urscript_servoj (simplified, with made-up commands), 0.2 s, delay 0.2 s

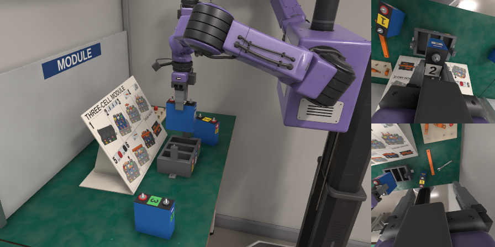R joints 157 38 30 96 -14 -99 58, 495 -277 1210, 0 0 -100, 0 -100 0, 94. L joints 114 17 67 98 -44 -85 -84, 457 7 1038, 0 0 -100, 3 100 0, 40. Torso joints 820. Base. Camera 250 955 1435, 18 -88 -44, -98 -21 3
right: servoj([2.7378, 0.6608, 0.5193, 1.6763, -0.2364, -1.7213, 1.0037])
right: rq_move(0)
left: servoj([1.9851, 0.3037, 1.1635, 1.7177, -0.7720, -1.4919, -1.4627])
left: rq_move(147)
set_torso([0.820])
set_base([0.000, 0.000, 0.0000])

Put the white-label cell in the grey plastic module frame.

right: servoj([2.7400, 0.6623, 0.5187, 1.6794, -0.2375, -1.7205, 1.0046])
left: servoj([1.9238, 0.2901, 1.1239, 1.7197, -0.8637, -1.4164, -1.4683])
left: rq_move(174)
set_base([0.000, 0.000, -0.0003])
